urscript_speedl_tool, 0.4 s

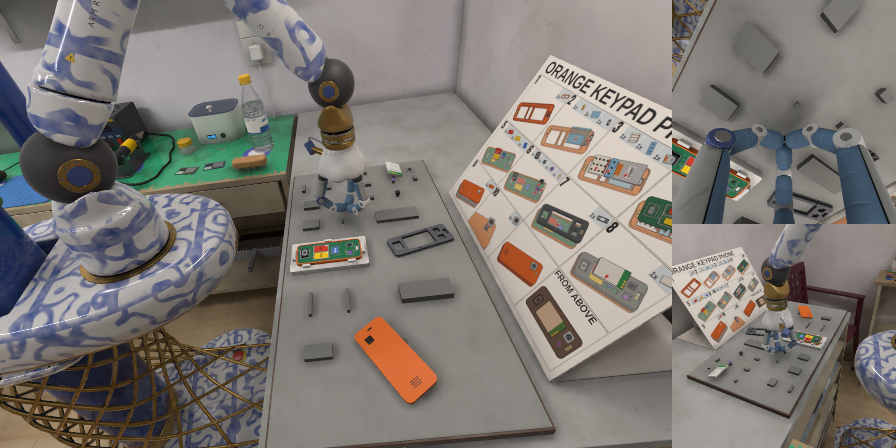R -29 420 561, 0 100 0, 97 0 23, 4, tips 0 -9 133, 9 6 133, -9 5 133. Base. Camera 453, -8 63 77, 99 12 0

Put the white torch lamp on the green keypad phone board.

speedl(in_tool([-0.076, -0.007, -0.046, 0.00, -0.01, 0.12]), a=5)
rq_move(255)
set_thumb([0.000, 0.000, 0.000])
set_index([0.000, 0.000, 0.000])
set_middle([0.000, 0.000, 0.000])
set_base([0.000, 0.000, 0.000])
